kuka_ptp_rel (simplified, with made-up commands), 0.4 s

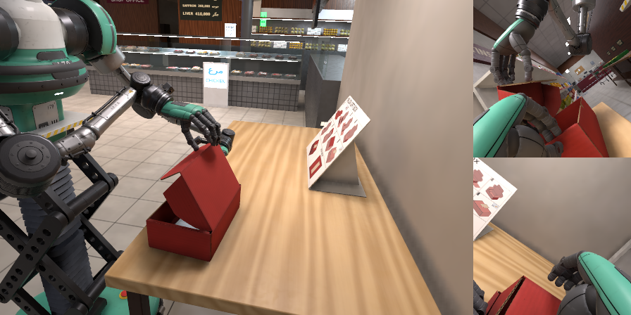R joints 42 12 -70 113 -18 -98 72, 452 54 220, 42 -3 -91, 90 -9 42, 52, tips 16 13 125, 21 80 126, 4 80 126, -13 81 122, -27 82 109. L joints 23 30 -25 63 123 -84 -106, 427 123 81, -1 -75 -66, 3 66 -75, 6, tips 15 -36 124, 22 -57 125, 5 -57 126, -13 -58 122, -28 -60 109. Torso joints 332. Base. Camera 663 -644 487, -16 91 -39, 98 19 4

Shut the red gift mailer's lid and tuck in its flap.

R: PTP_REL {A1 -3.28, A2 1.60, A3 -6.27, A4 -0.99, A5 -7.32, A6 1.79, A7 5.82}
R: GRIP(47.3)
R: SET_thumb({thumb_x -0.9, thumb_y 0.2, thumb_z 0.3})
R: SET_index({index_x 0.0, index_y -1.5, index_z -0.3})
R: SET_middle({middle_x 0.0, middle_y -1.2, middle_z -0.2})
L: PTP_REL {A1 0.03, A2 0.01, A3 0.00, A4 0.04, A5 0.00, A6 0.01, A7 0.06}
L: GRIP(0.0)
